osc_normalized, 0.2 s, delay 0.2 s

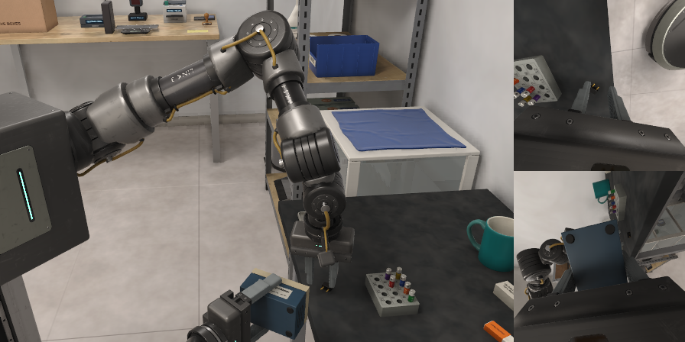R 506 270 112, 10 100 -1, 0 -1 -100, 70. L 505 431 51, -2 11 -99, -92 -39 -3, 32. Camera 858 -209 665, -56 69 -46, 78 63 0

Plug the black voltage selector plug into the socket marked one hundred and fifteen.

[0.000, 0.000, 0.000, 0.000, 0.000, 0.000, -0.09, -0.001, -0.010, -0.004, 0.009, 0.022, -0.116, 0.42]
